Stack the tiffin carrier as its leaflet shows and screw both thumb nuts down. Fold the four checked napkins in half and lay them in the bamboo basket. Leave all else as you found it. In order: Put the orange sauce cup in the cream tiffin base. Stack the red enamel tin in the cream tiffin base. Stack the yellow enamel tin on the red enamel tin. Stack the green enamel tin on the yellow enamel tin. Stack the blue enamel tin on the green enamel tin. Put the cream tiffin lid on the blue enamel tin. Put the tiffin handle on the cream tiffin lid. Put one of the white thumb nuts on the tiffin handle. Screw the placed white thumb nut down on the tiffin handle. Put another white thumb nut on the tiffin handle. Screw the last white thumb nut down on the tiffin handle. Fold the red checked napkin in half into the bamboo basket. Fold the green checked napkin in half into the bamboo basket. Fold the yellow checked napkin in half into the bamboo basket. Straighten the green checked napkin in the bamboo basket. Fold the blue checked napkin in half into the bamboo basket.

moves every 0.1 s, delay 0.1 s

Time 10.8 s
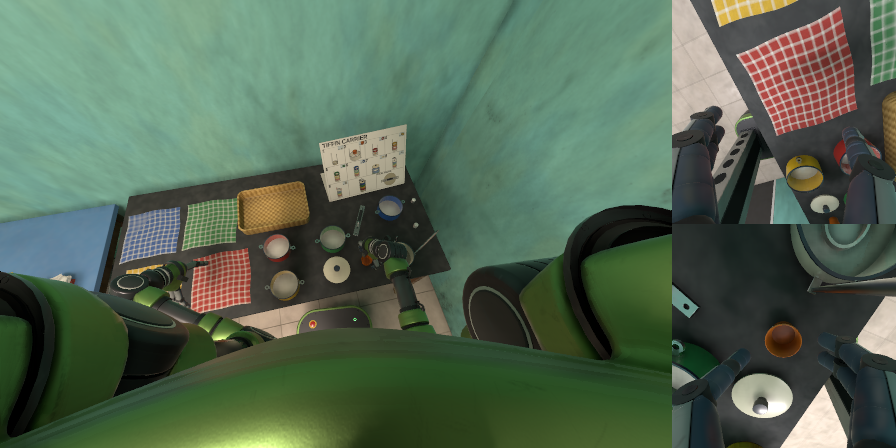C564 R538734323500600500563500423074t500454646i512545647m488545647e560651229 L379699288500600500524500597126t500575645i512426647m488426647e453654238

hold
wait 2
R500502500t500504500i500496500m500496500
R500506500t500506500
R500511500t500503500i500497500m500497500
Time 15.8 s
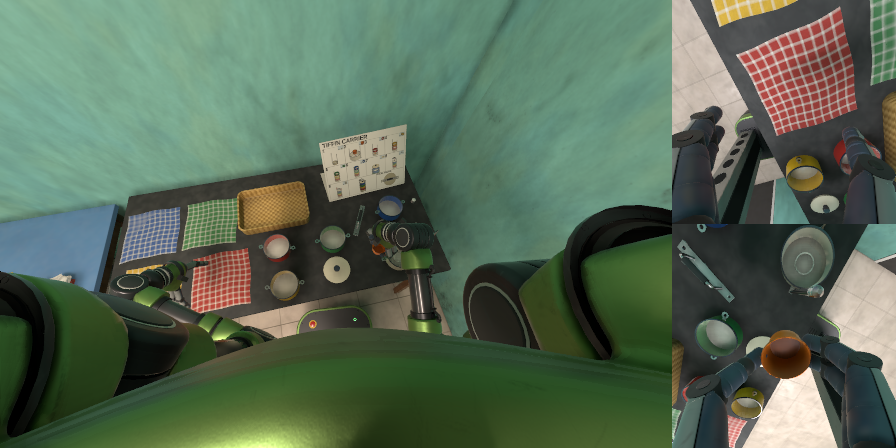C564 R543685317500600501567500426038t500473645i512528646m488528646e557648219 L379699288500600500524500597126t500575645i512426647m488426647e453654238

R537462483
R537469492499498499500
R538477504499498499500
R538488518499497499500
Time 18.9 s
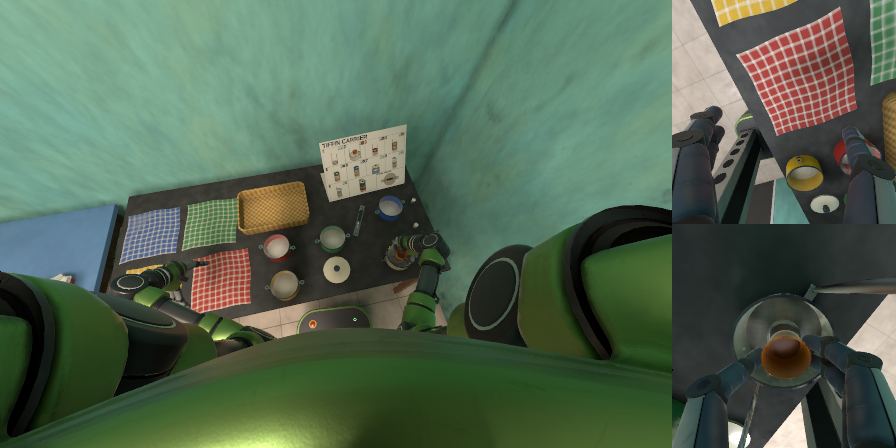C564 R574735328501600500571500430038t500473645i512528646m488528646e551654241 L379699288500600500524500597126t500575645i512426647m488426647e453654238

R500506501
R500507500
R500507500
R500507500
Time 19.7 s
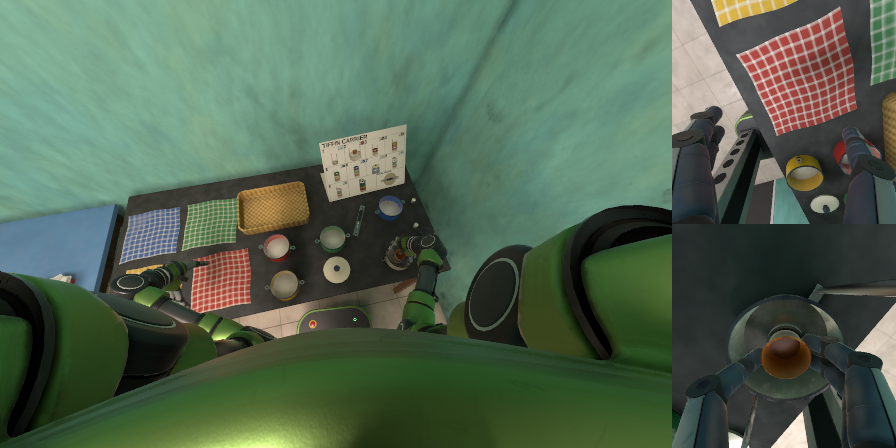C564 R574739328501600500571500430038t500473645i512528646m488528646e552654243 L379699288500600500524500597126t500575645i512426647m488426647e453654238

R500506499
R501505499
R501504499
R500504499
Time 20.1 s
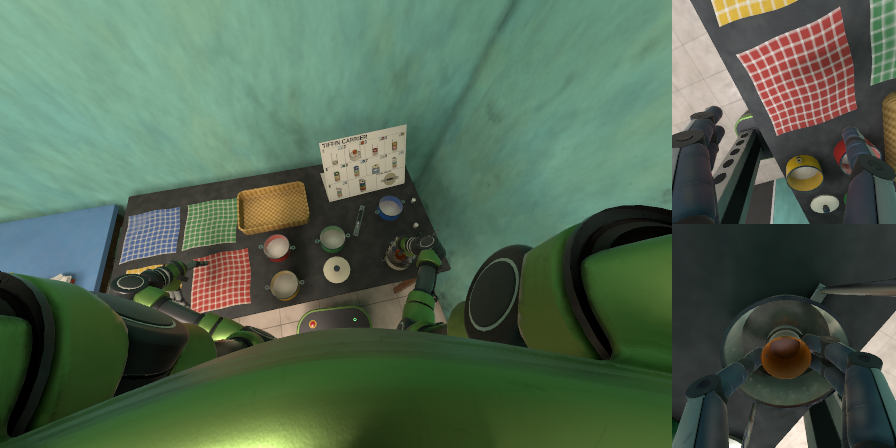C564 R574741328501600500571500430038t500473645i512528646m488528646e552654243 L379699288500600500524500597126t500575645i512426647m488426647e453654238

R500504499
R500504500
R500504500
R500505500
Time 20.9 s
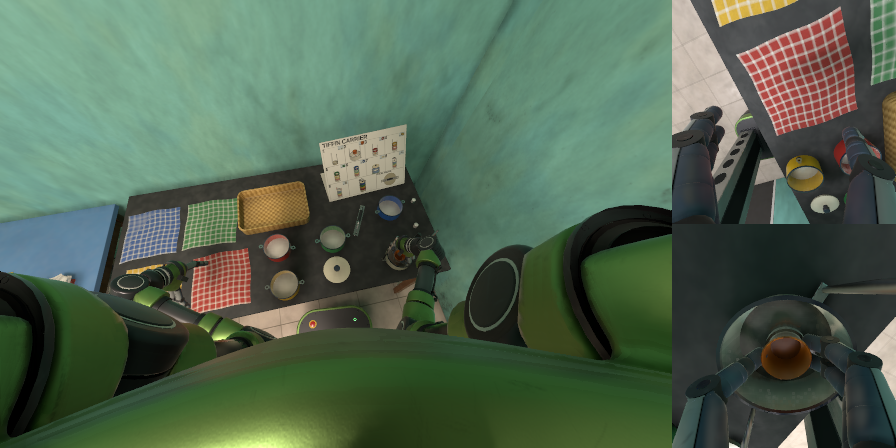C564 R574742328501600500571500430038t500473645i512527646m488528646e552654244 L379699288500600500524500597126t500575645i512426647m488426647e453654238

hold
hold
R501501500500500501500t500506499i500495499m500494499
Rt500501500i500501500m500501500
Rt500499500i500502500m500502500
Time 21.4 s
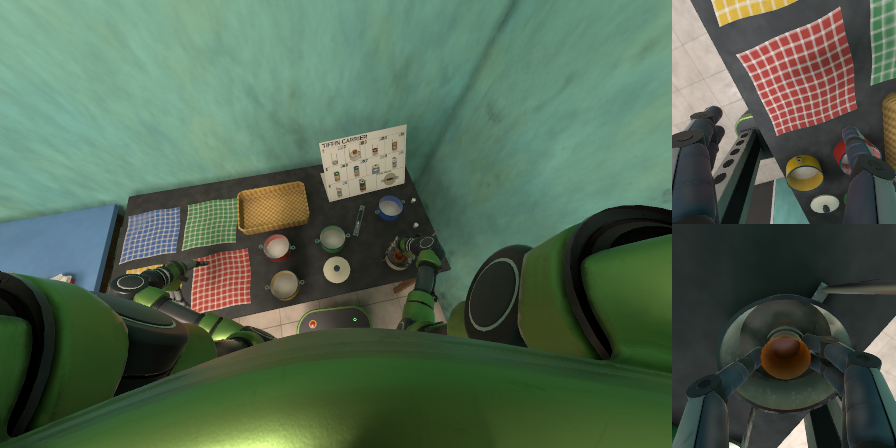C564 R574742328500600500571500430039t500472645i512528647m488528646e552654244 L379699288500600500524500597126t500575645i512426647m488426647e453654239

Rt500497500i500503500m500503500
Rt500496500i500503500m500503500
R500500499t500491500i500507500m500507500
R500500499t500491500i500508500
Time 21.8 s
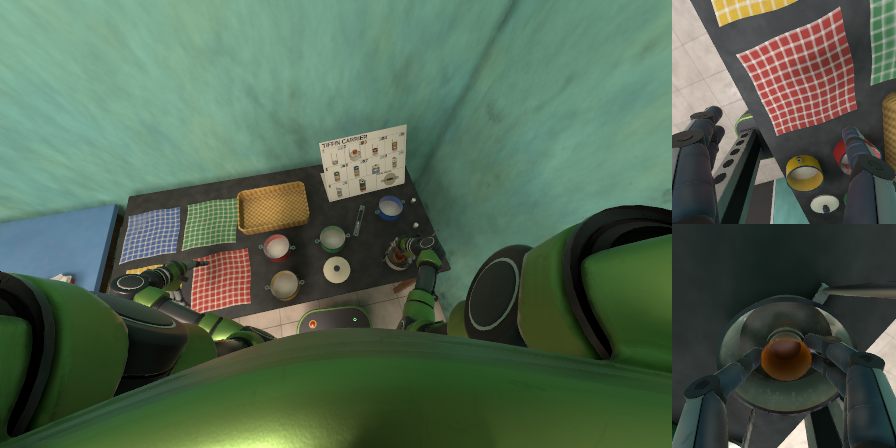C564 R574742328500600500571500430045t500469645i512531647m488532646e552654244 L379699288500600500524500597126t500575645i512426647m488426647e453654238

Rt500491500m500505500
Rt500490500i500508500m500506500
Rt500489500i500509500m500507500
Rt500487500i500510500m500508500
Rt500486500i500511500m500509500
Rt500485500i500512500m500510500
Rt500484499i500514499
Rt500483499i500515499m500512500
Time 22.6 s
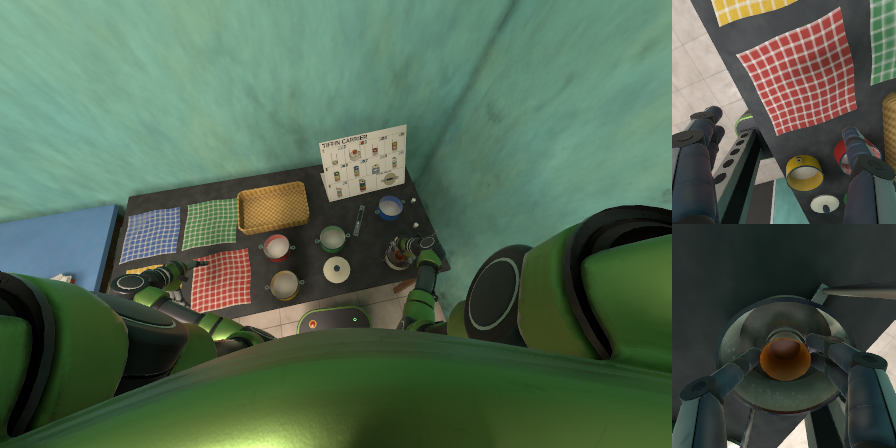C564 R574742328499600501571501430049t500467645i512532646m488533647e552654244 L379699288500600500524500597126t500575645i512426647m488426647e453654239

Rt500482499i500516499
Rt500481500i500518500m500513500
Rt500480500i500519500m500514500
Rt500479500i500520499m500515500
Rt500478499i500520498m500516499
Rt500477499i500521498m500516499
Rt500476499i500523498m500517499
Rt500475499i500524498m500518499
Rt500474499i500525498m500519499
Rt500473499i500526498
Rt500472498i500527497m500520498
Rt500471498i500528497m500521498
Ri500529497m500522498
Rt500470497i500531497
Rt500469497i500532497m500523498
Rt500468496i500533496m500524497
Rt500467496m500525497
Ri500534495m500526497
Rt500466496i500535495
Ri500536495m500527497
Ri500537494m500528496
Rt500465497i500537494
Rt500465496i500538493m500529496
Ri500538493m500530496
Rt500464496i500539493m500530496
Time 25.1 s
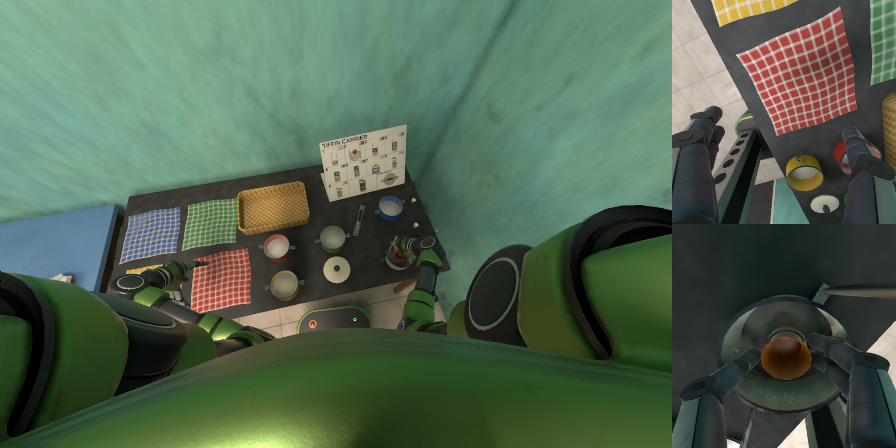C564 R574742329499600501572502430052t500467646i512535647m488536647e552654244 L379699288500600500524500597126t500575645i512426647m488426647e454654238

Rm500531496
Ri500540492
Rm500532496
Ri500539492
Rm500532495
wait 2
R501495498t500465496i500536493m500529495
R501487498t500456494i500544490m500538493
R501476497t500447490i500553486m500548488
R502467497t500440486i500559482m500555483
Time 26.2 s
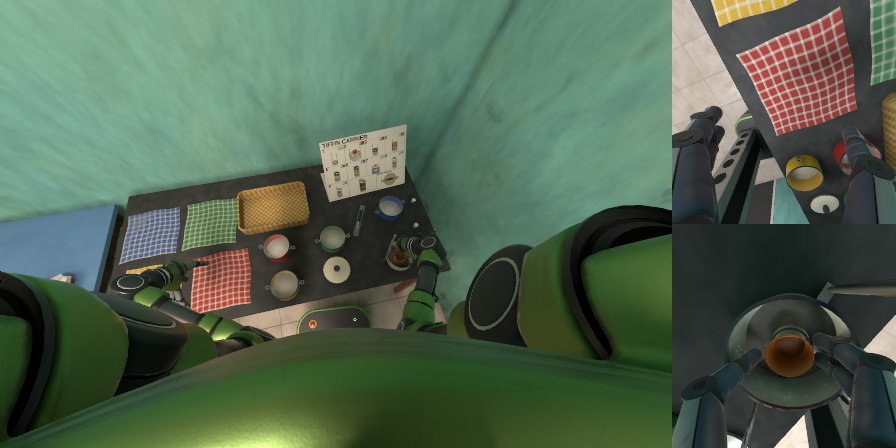C564 R574739328499600501571502430064t500465646i512545647m488545647e551654242 L379699288500600500524500597126t500575645i512426647m488426647e453654238

R502456496t500436483i500560478m500557479
R501447499499500499500t500432479i500556475m500561472
R500440499t500430479i500551475m500556472
R500440500i500546473m500548471
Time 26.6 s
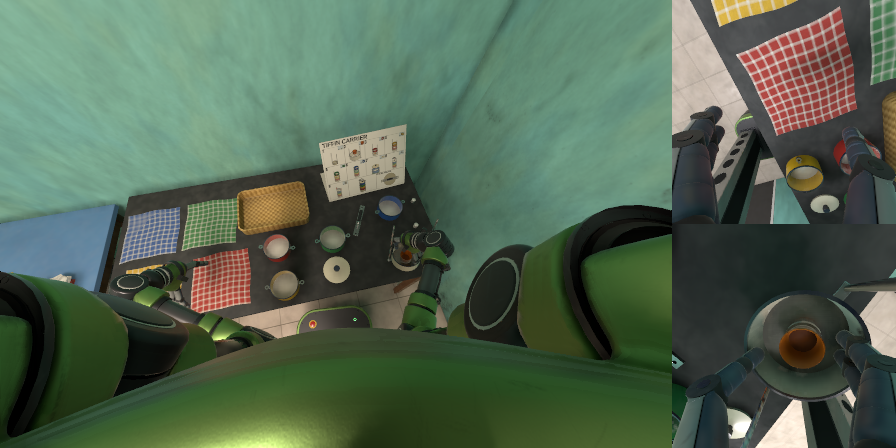C564 R574723328500600500571500430082t500470647i512569648m488569649e549653239 L379699288500600500524500597126t500575645i512426647m488426647e453654238

R498444504i500543472
R494454510t500426479
R486470522i500544469m500543470
R478486533m500542471
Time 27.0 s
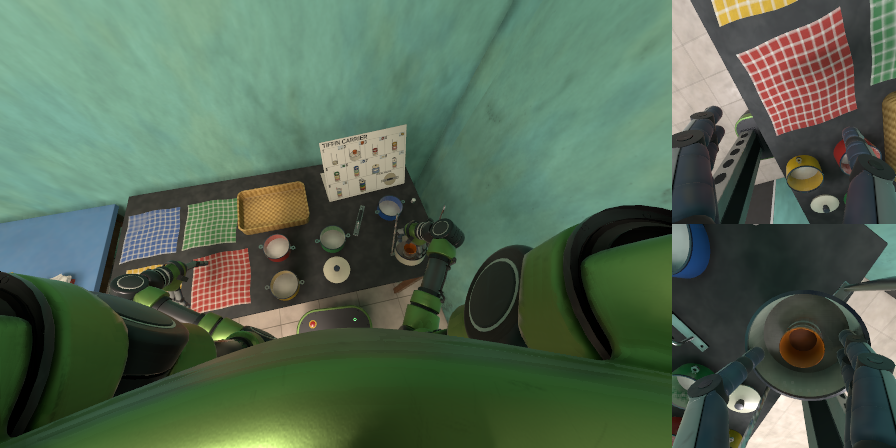C564 R572708331500600500571500430082t500470648i512569649m488569650e551653240 L379699288500600500524500597126t500575645i512426647m488426647e453654239

R467495536i500543470m500541472
R457499533500501500500i500543470m500541472
R450501528i500543470m500541473
R447503526501502500500i500543471m500540474
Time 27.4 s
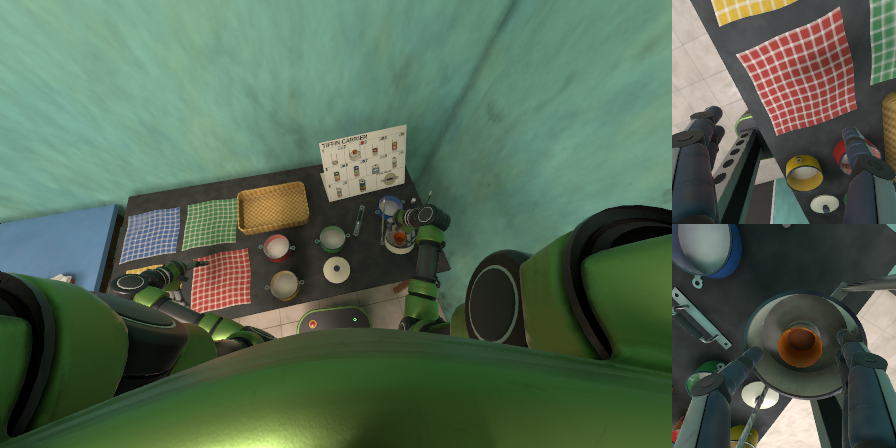C564 R560707342500600499571499430082t500467650i512566651m488566651e555654245 L379699288500600500524500597126t500575645i512426647m488426647e453654238

R445506525501502500500i500543471m500539474
R445507526501503501500i500542472m500539475
R445508526i500543472m500539475
R446508526501503501500i500543473m500538477
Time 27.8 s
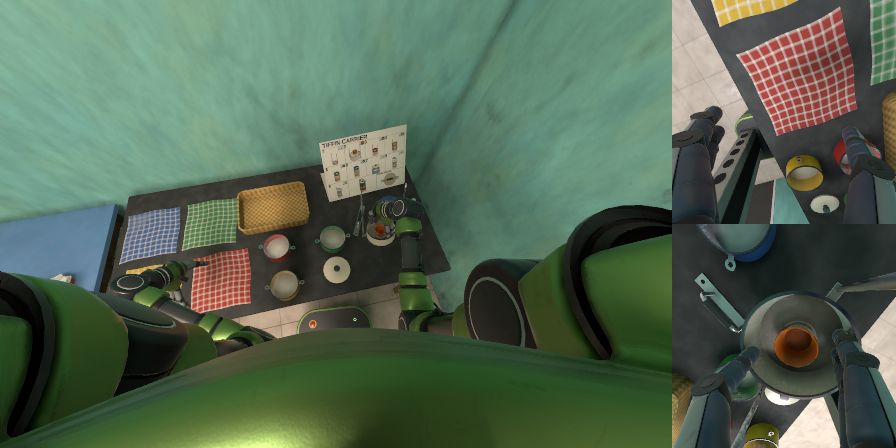C564 R542710351500600499569499428082t500463651i512561653m488561653e557654252 L379699288500600500524500597126t500575645i512426647m488426647e453654238

R446508526i500542474m500536478
R446507526500503500500i500540476m500538477
R446507526i500539478m500537478
R446507526501503500500i500537478
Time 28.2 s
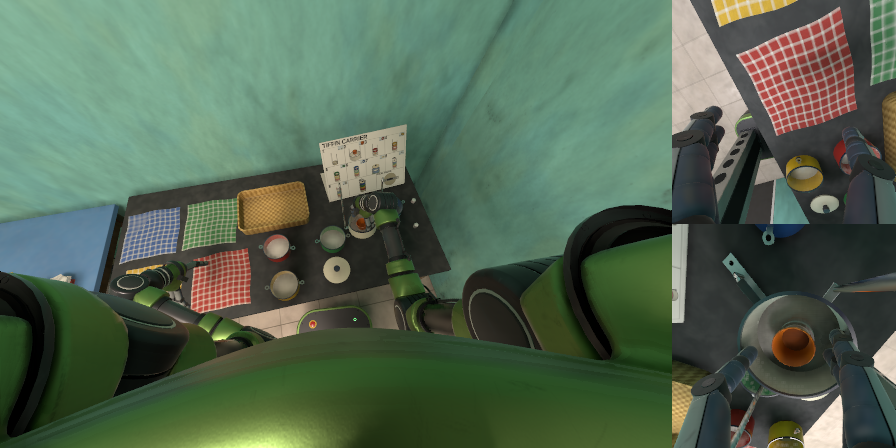C564 R524713360501600499567499426078t500461651i512559654m488551652e554654263 L379699288500600500524500597126t500575645i512426647m488426647e453654238

R446507526i500536479m500545479
R447507526501503501500i500535479m500551478
R447507525i500541479m500552477
R448507525500503501500i500543480m500553476
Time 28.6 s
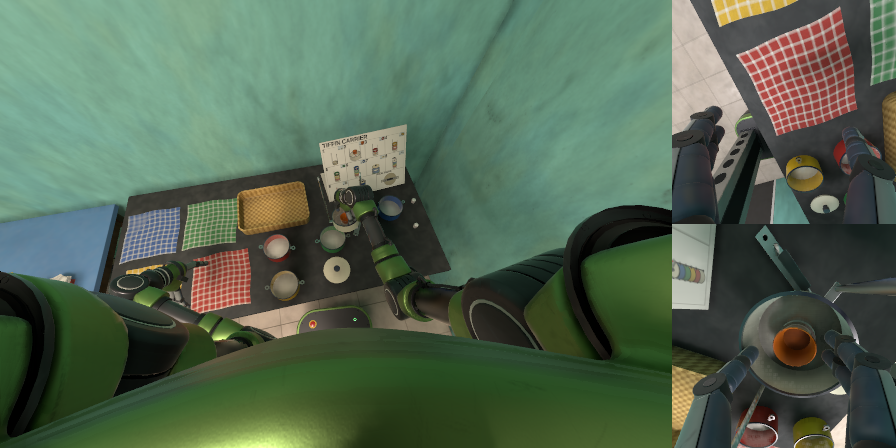C564 R507716368500600499564499424073t500463652i512553650m488553651e548652275 L379699288500600500524500597126t500575645i512426647m488426647e454654238

R452506523m500553474
R458504520i500544479m500552473
R467503515501501500500i500545478m500551471
R476502511501501500500i500546478m500549471
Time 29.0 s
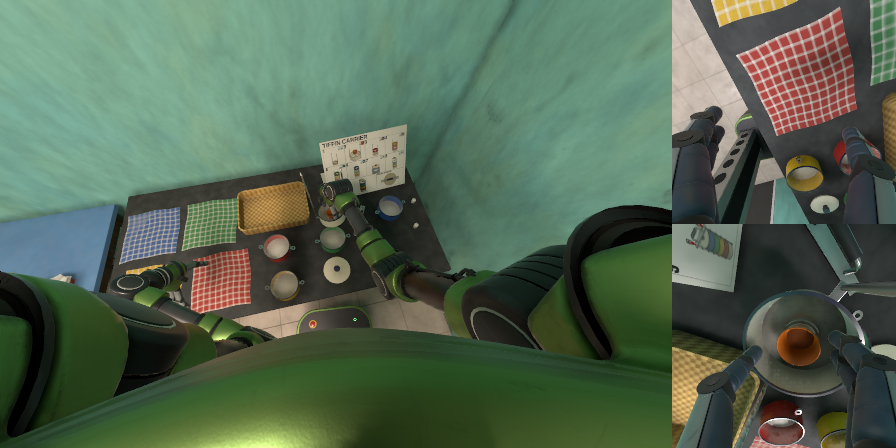C564 R492719375500600499563499422076t500467652i512558649m488562651e541647285 L379699288500600500524500597126t500575645i512426647m488426647e454654238

Rt500429475i500547477m500548470
R494499502t500429476i500547475m500547470
Rt500429476i500547471
Rt500429478
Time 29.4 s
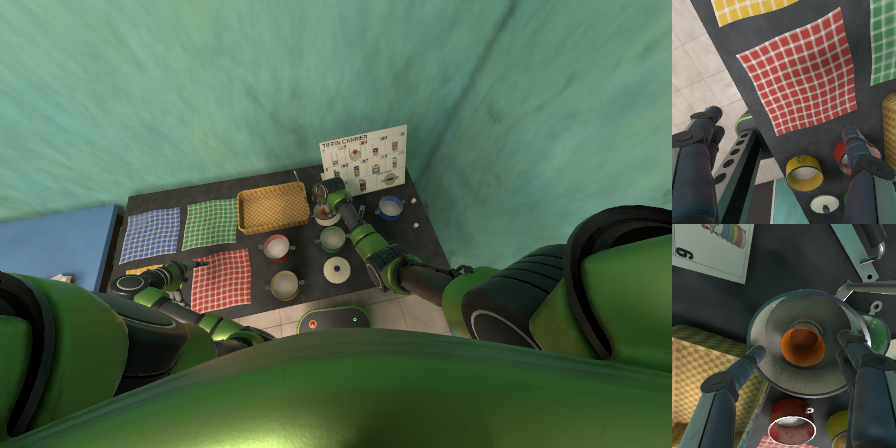C564 R488719377500600500562500422081t500471652i512569649m488569649e539646288 L379699288500600500524500597126t500575645i512426647m488426647e454654238

Ri500543471
Rt500424474
Rt500428479
Rt500424475i500540472 B499502500
Rt500428478i500539472 B495509500
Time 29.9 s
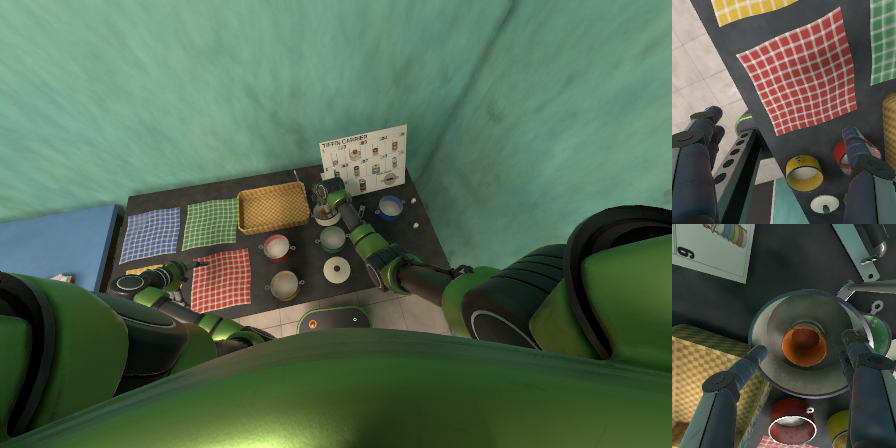C564 R488719377500600500562500422082t500472652i512571649m488570649e538646288 L379699288500600500524500597126t500575645i512426647m488426647e454654238

Rt500424474i500539473m500540472 B488519500
Rt500428478i500538473 B482530500
Rt500424475i500538474 B476539500
Rt500428478i500537474 B472546500
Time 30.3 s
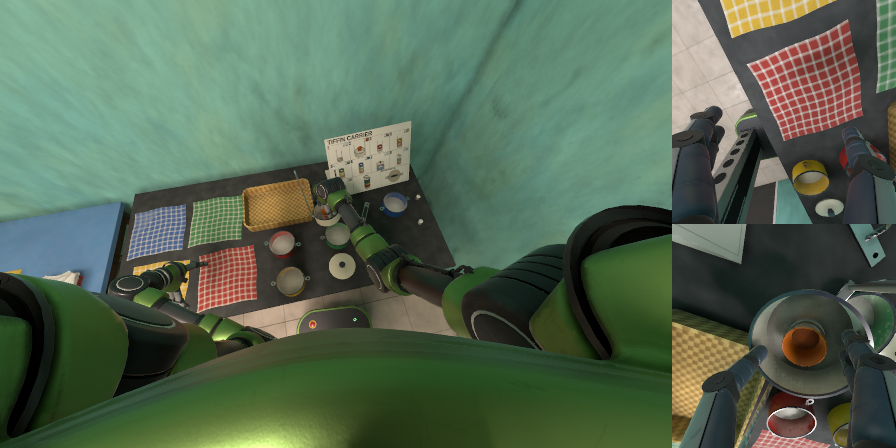C564 R487719376500600500563500422081t500472652i512571648m488569649e536646286 L378699287500600500524500597126t500575645i512426647m488426647e452654236

Rt500424474 B469551500
Rt500428478 B468554499
Rt500424474 B468554499
Rt500428478i500539474 B469551500
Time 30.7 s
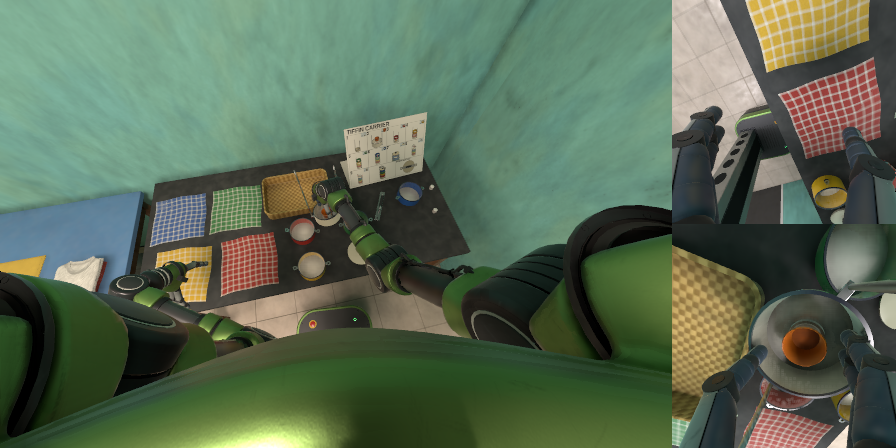C564 R488719377500600500562500422080t500472652i512569648m488570649e539646289 L379699288500600500524500597126t500575645i512426647m488426647e454654238

Rt500424474i500540474m500541472 B471547500
Rt500428478 B475541500
Rt500424475i500540473 B480533500
Rt500428479 B485524500
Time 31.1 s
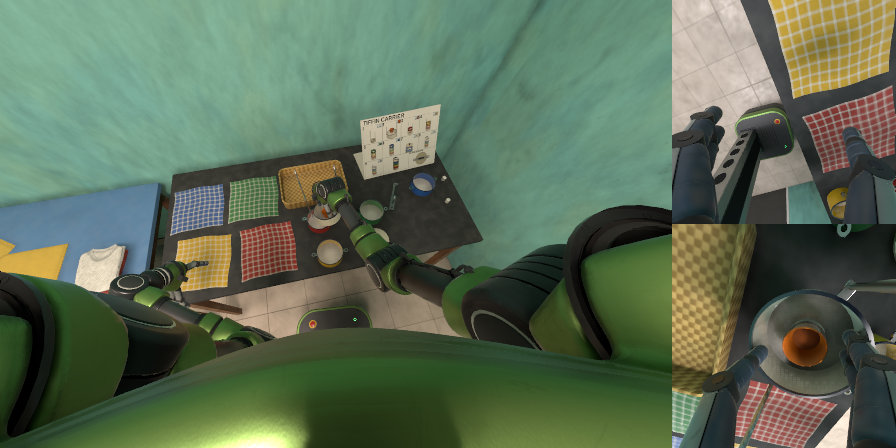C564 R489719378501600500562500422081t500473652i512572648m488571648e540646289 L380700289500600500524500597126t500575645i512426647m488426647e456654239

Rt500423475 B492514500
Rt500428479
Rt500423475
Rt500428479
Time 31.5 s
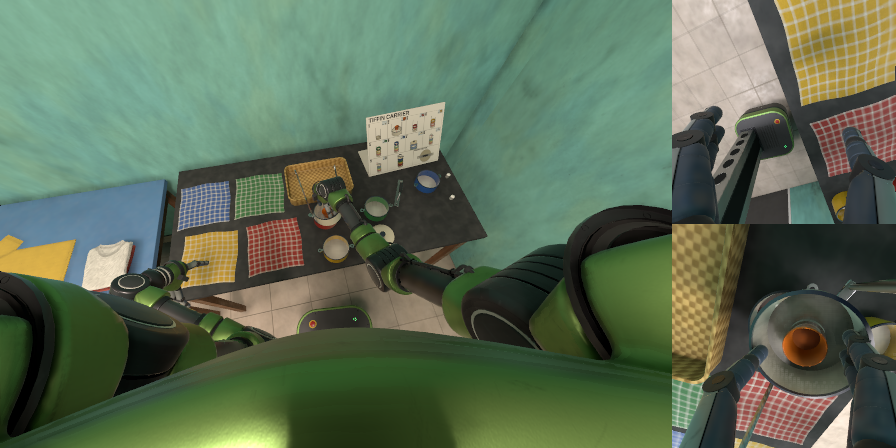C564 R489719378500600500562500422081t500473652i512572648m488571648e539646289 L380699289500600500524500597126t500575645i512426647m488426647e455654238

Rt500423475i500538474
Rt500428479
Rt500423475
Rt500428479i500537474m500539473
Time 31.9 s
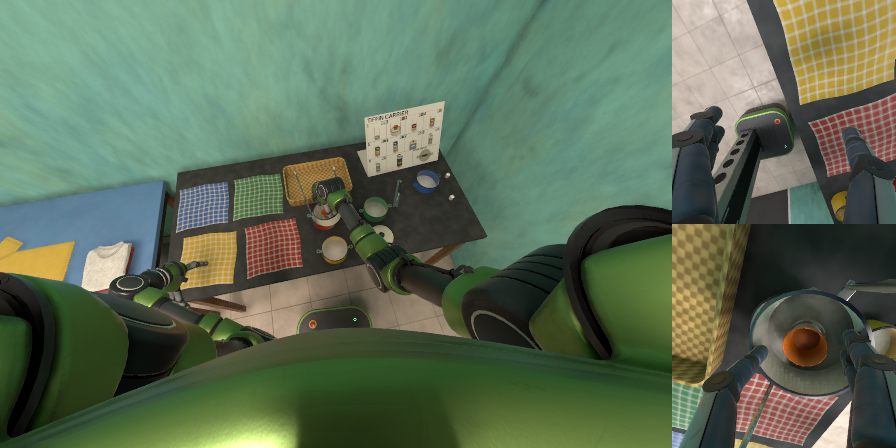C564 R488719377500600500563500422082t500473652i512572648m488571648e539646288 L379699288500600500524500597126t500575645i512426647m488426647e454654238

Rt500423475
Rt500428479i500537475
Rt500423475i500537475
Rt500428479i500536475
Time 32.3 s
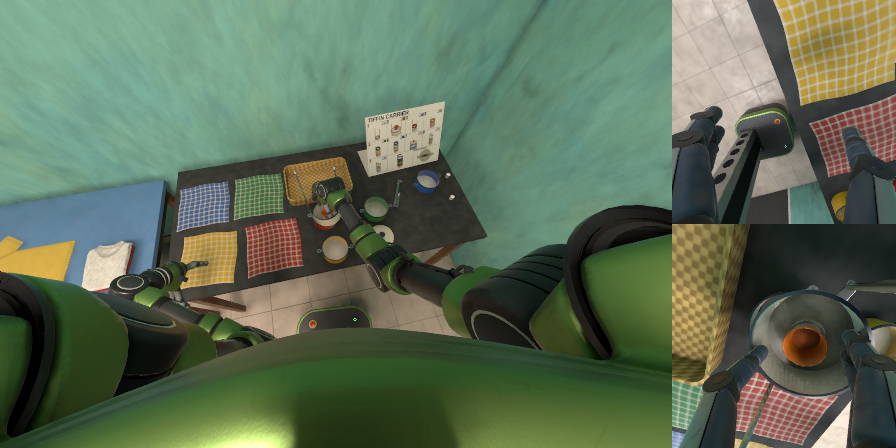C564 R488719377500600500562500422082t500473652i512572648m488571648e538646288 L379699288500600500524500597126t500575645i512426647m488426647e454654238

Rt500423475i500536475m500538473
Rt500428479
R501499499t500424475i500536476m500539474
R501499499t500428479
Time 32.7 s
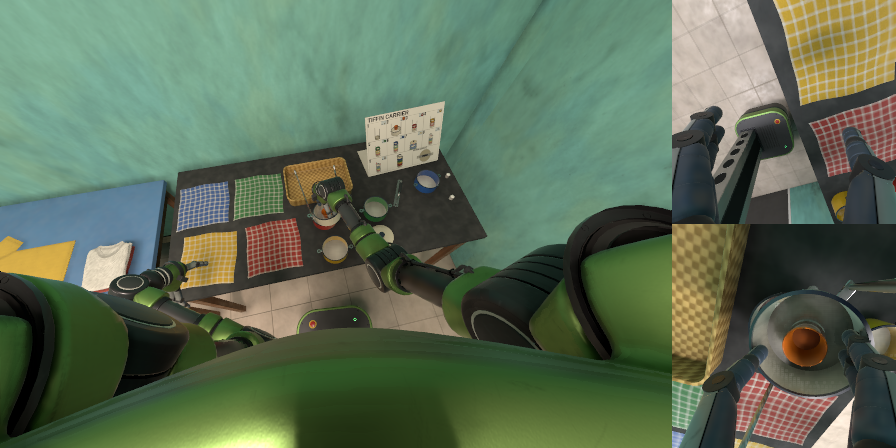C564 R488719377500600500563500422081t500473652i512571648m488570648e539646288 L379699288500600500524500597126t500575645i512426647m488426647e454654238

Rt500423475m500540473
Rt500428479
Rt500424475m500539473
Rm500538473
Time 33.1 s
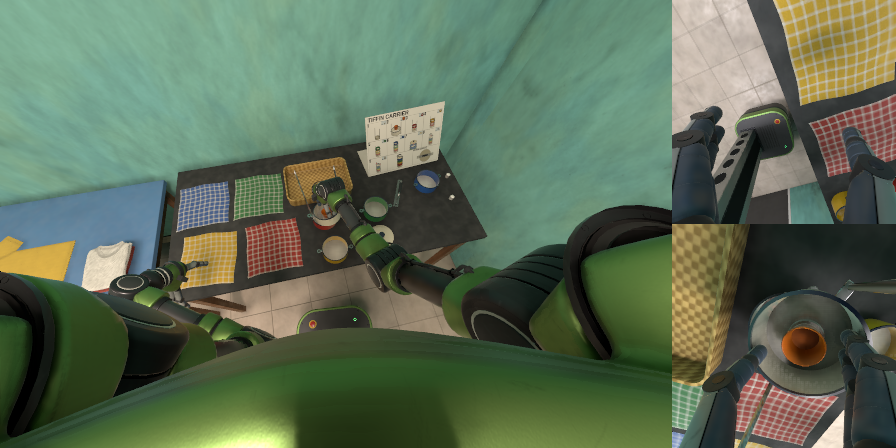C564 R488720377500600500562500422081t500471652i512569649m488570650e538646288 L379699288500600500524500597126t500575645i512426647m488426647e454654238

Ri500538475m500537474
Rm500535476
Rm500535476
Ri500540474m500534476
Rm500534477
Ri500542473m500532478
Rm500531479
Ri500543472m500530480
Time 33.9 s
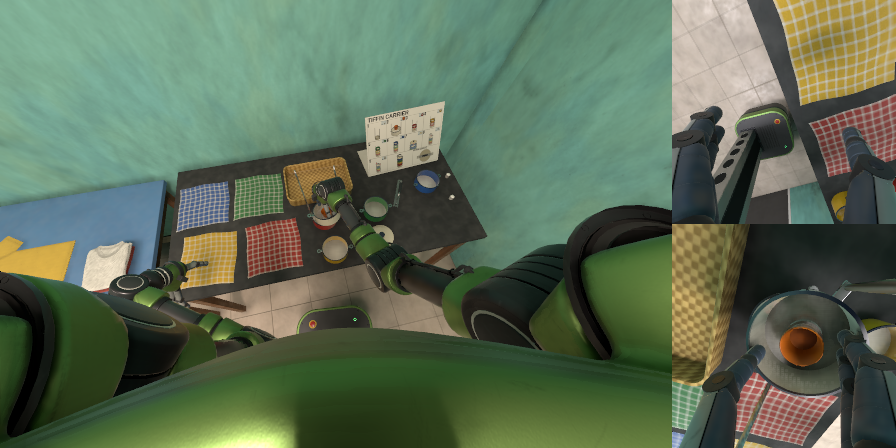C564 R488720377500600500562500422081t500469653i512566650m488567651e538646288 L379699288500600500524500597126t500575645i512426647m488426647e454654238

Rt500429474m500526481
Ri500545471m500529482
Rm500533483
Rt500429475i500544471m500535484
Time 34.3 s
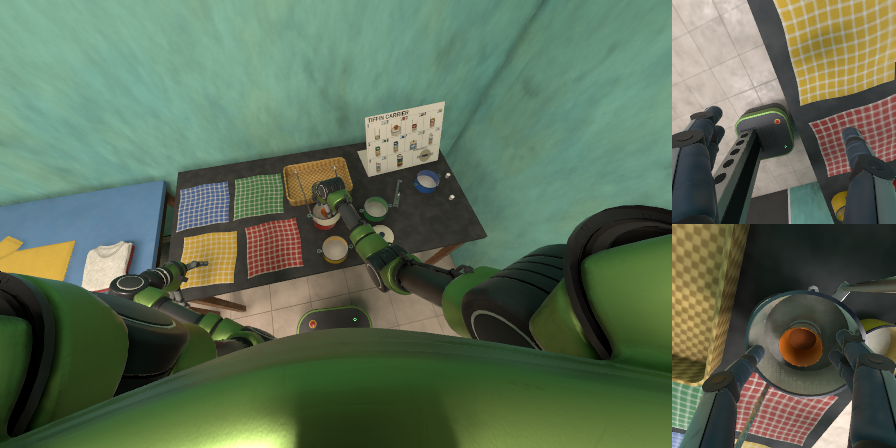C564 R488720377500600500562500422077t500470653i512568650m488558648e538646288 L379699288500600500524500597126t500575645i512426647m488426647e454654238

Rm500537484
Rm500539483
Ri500541472m500541482
Rm500541480
Rt500429476i500540473m500542479
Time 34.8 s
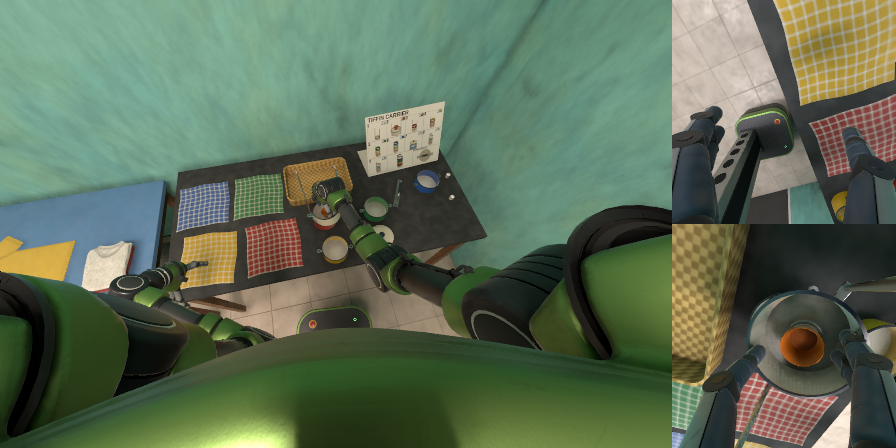C564 R488720377500600500562500422078t500470653i512569649m488562649e538646288 L379699288500600500524500597126t500575645i512426647m488426647e454654238

Rm500544476
Rm500546474
Rt500428477m500545472
Rt500428478m500543471
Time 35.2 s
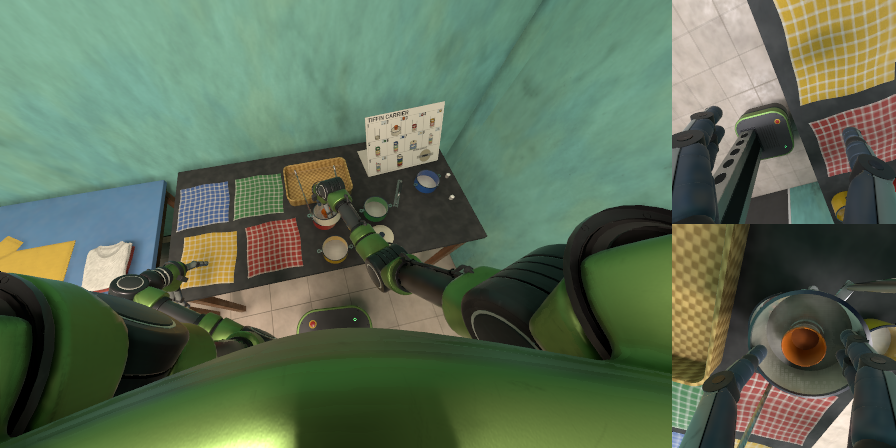C564 R488720377500600500562500422081t500472652i512570649m488570649e538646288 L379699288500600500524500597126t500575645i512426647m488426647e454654238

hold
Rm500541471
Rm500540472
Rm500539473
Rm500538474
Rm500537475
Rm500536475
Rt500428477m500535476
Rm500533478
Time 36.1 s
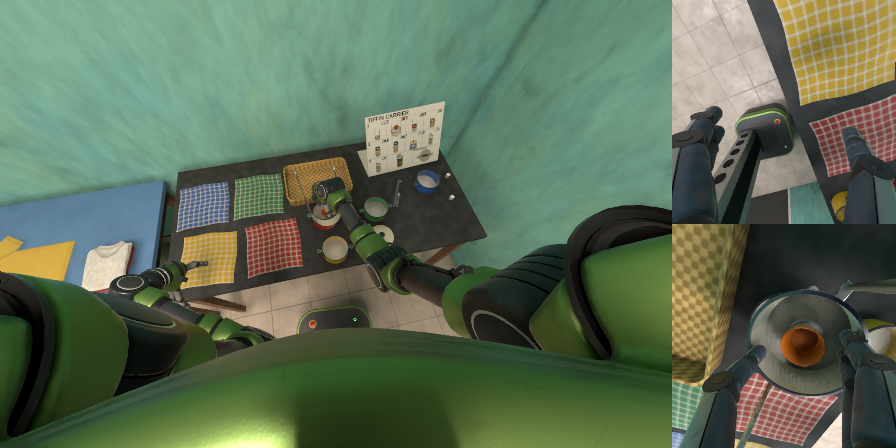C564 R488720377500600500562500422081t500470653i512568649m488569650e538646288 L379699288500600500524500597126t500575645i512426647m488426647e454654238

Rm500531478
Rt500429476m500530479
Rt500429475m500528480
Rt500429475m500527481
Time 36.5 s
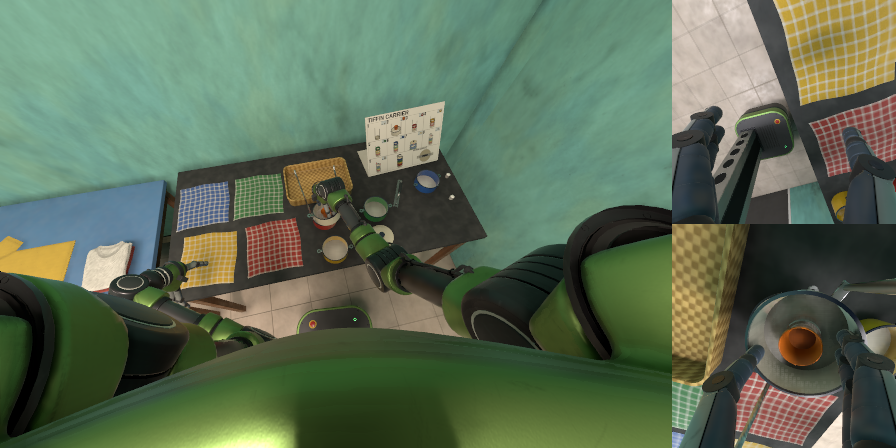C564 R488720377500600500562500422079t500469653i512567650m488563650e538646288 L379699288500600500524500597126t500575645i512426647m488426647e454654238

Rt500429475m500531482
Ri500542472m500536482
Rm500539481
Rt500429476m500541481
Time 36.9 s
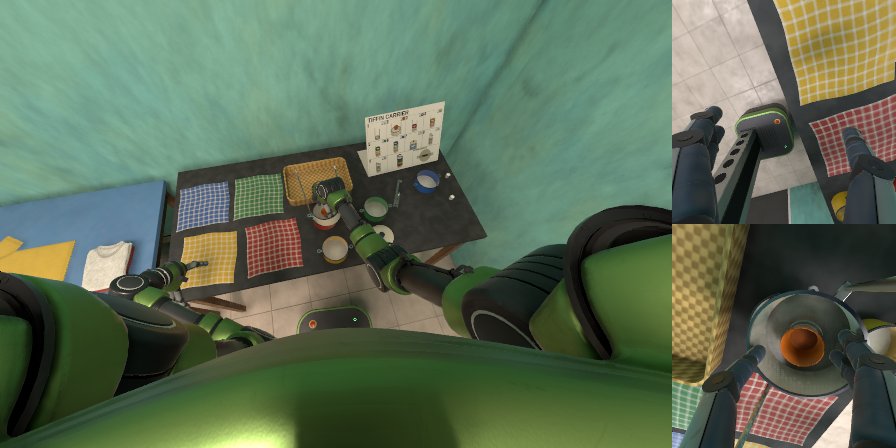C564 R488720377500600500562500422076t500471652i512568649m488560648e538646288 L379699288500600500524500597126t500575645i512426647m488426647e454654238

Rt500429477i500542473m500542480
Ri500542473m500542479
Rt500428478i500540472m500540478
Rm500539477
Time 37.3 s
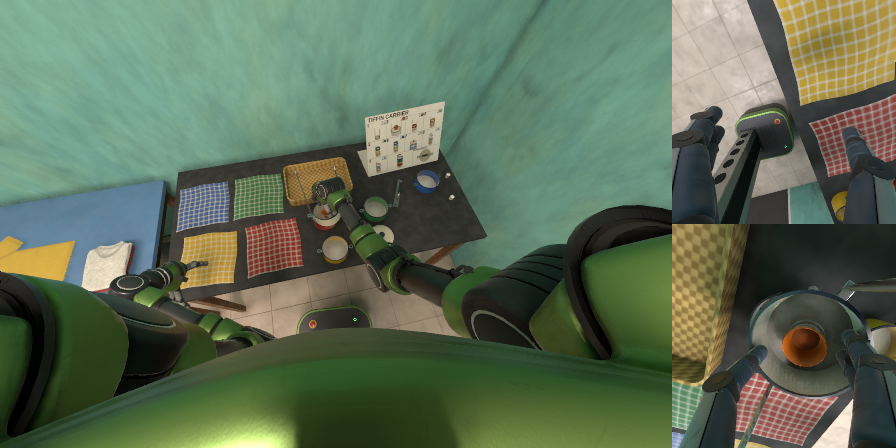C564 R488720377500600500562500422080t500472652i512571648m488568648e538646288 L379699288500600500524500597126t500575645i512426647m488426647e454654238

Ri500539473m500540476
Ri500540473m500540475
Rm500539474
Rm500539473
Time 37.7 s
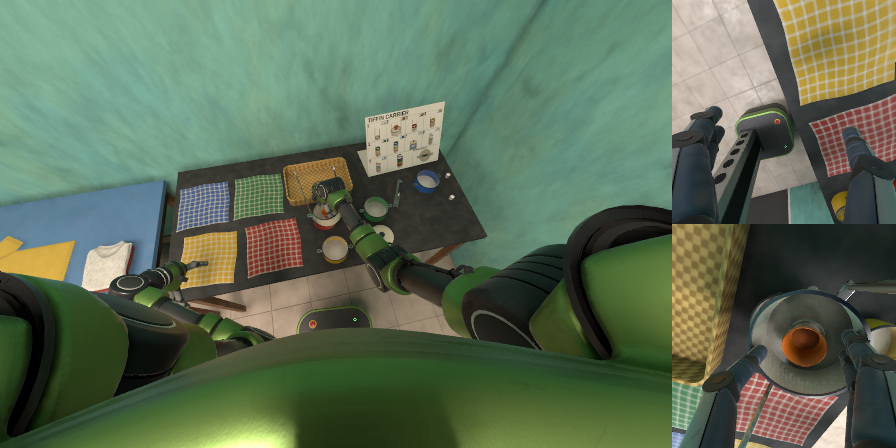C564 R488720377500600500562500422082t500472652i512570648m488570650e538646288 L379699288500600500524500597126t500575645i512426647m488426647e454654238

Ri500540472m500538473
Rm500537474
Rm500536475
Rm500535476
Rm500533477
Rt500429477m500531478
Rt500429477m500530480
Rm500527480
Ri500542471m500525481
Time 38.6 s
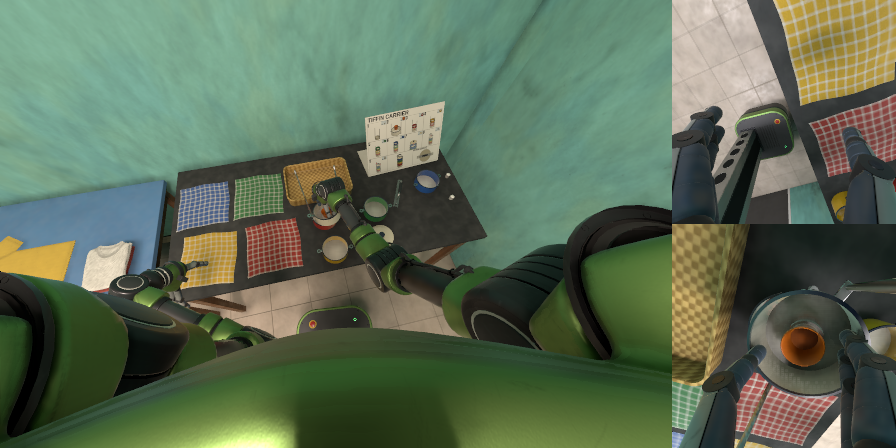C564 R488720377500600500562500422081t500470652i512568649m488568650e538646288 L379699288500600500524500597126t500575645i512426647m488426647e454654238

Rt500429477i500543471m500524482
hold
Ri500543470m500531485
Rm500534485
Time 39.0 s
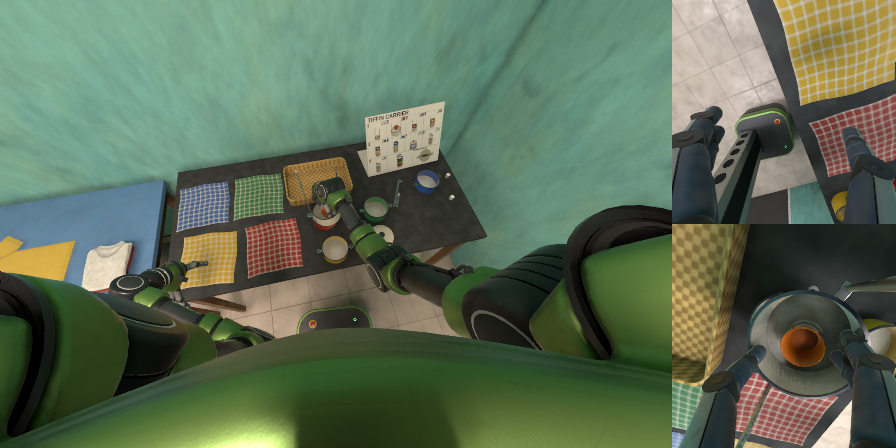C564 R488720377500600500562500422077t500470653i512569650m488559648e538646288 L379699288500600500524500597126t500575645i512426647m488426647e454654238

Rt500429476i500542470m500537484
Rt500429476i500542471m500540483
Ri500541472m500542482
Ri500540473m500543480
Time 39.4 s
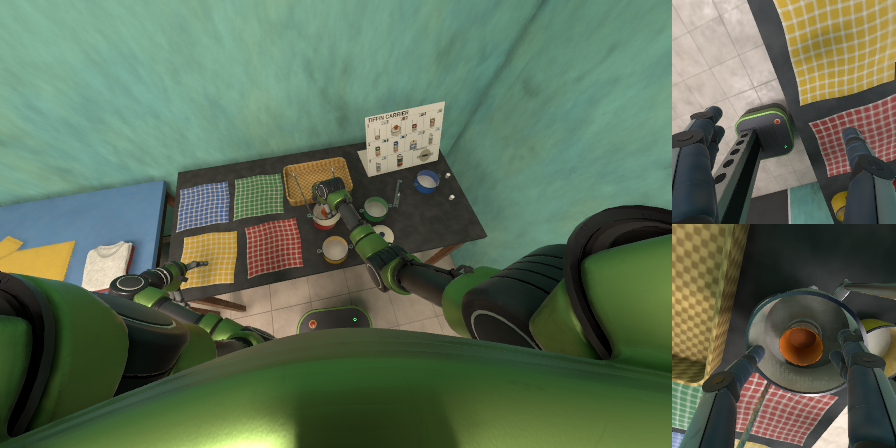C564 R488720377500600500562500422079t500469653i512568650m488560649e538646288 L379699288500600500524500597126t500575645i512426647m488426647e454654238

Rt500429475i500539474m500545476
Ri500538475m500546473
Ri500537476m500547472
Rm500548470
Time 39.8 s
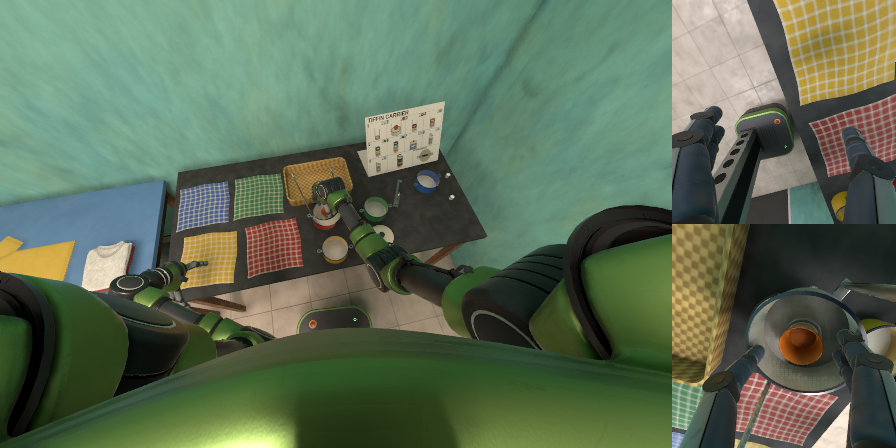C564 R488720377500600500562500422080t500470653i512567650m488566650e538646288 L379699288500600500524500597126t500575645i512426647m488426647e454654238

Rm500546469
hold
Ri500539476m500544470
Ri500540475m500543470
